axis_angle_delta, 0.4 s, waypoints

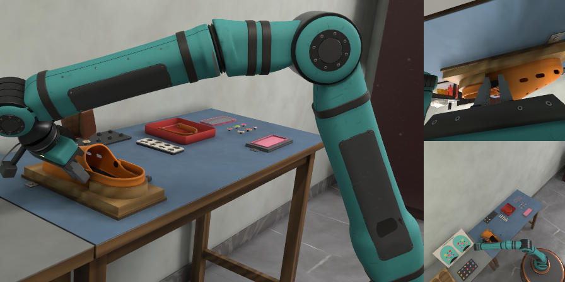R 601 453 60, 13 -67 -74, 98 19 0, 18. Base. Camera -261 946 442, 67 -69 -28, -69 -72 9

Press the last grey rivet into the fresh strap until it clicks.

position: -0.2 0.7 0.3; rotation: 0.54 0.25 0.80 0.9; gripper: 3.0
base: 0.0 0.0 0.0
